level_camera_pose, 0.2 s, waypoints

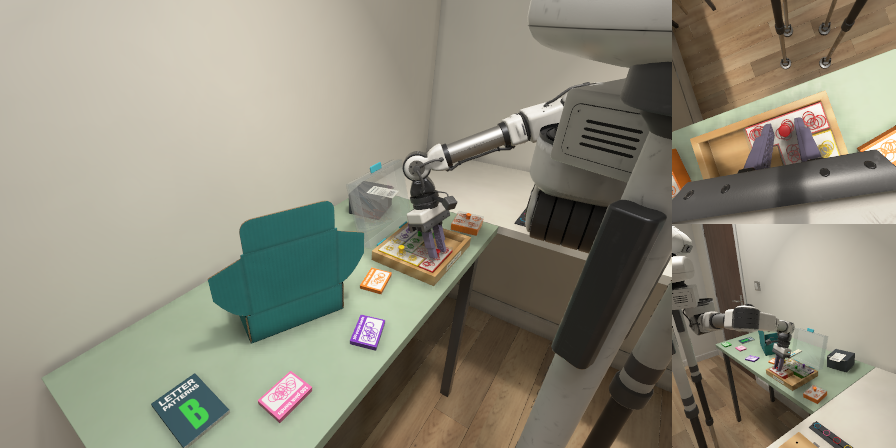R 246 542 793, 26 93 -25, -72 1 -69, 29. Base. Camera 599, -1 50 87, 100 2 0
R562635448526593475428501431029 B500500500

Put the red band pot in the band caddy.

R561636448526593474428501431034
